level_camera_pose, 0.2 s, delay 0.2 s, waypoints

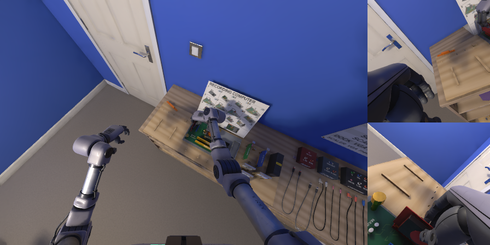R 87 828 370, -6 100 5, -89 -8 44, 6, tips 15 38 124, 22 59 125, 5 58 125, -12 43 56, -28 40 50. L -341 681 213, 0 100 0, -26 0 -96, 32, tips 15 -23 124, 23 -71 125, 5 -70 125, -11 -40 66, -27 -38 59. Base. Head 0 66. Camera 926, 0 91 41, 100 0 0
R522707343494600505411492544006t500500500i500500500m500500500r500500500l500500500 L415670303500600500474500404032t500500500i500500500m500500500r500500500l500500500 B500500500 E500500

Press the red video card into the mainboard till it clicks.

R522709342494600505411492545000t506539478i498478490m500479488l500499501 L415670303500600500473500404033t501500500m500499500l500499499 E501500
